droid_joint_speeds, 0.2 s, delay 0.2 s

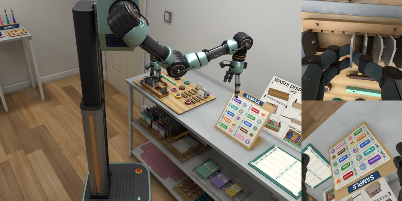R joints 41 -16 73 -13 -114 -85, 594 -113 306, 0 0 -100, 0 100 0, 126, tips 0 -75 146, 12 74 147, -12 74 147. L joints -36 31 118 26 -73 -41, 256 335 93, 9 -3 -99, -57 82 -8, 0, tips 0 7 144, 12 -7 146, -12 -7 146. Torso joints 905. Base. Camera 115 -1217 943, 6 84 -55, 100 -5 4

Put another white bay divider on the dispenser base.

[0.00, 0.00, 0.00, 0.00, 0.00, 0.00, 0.00, 0.000, 0.000, 0.000, 0.000, 0.000, 0.000, 0.000, 0.000, 0.000, 0.09, 0.06, -0.08, 0.18, -0.07, -0.02, 1.00, 0.000, 0.000, 0.000, 0.000, 0.000, 0.000, 0.000, 0.000, 0.000, 0.000, 0.000, 0.000, 0.00]
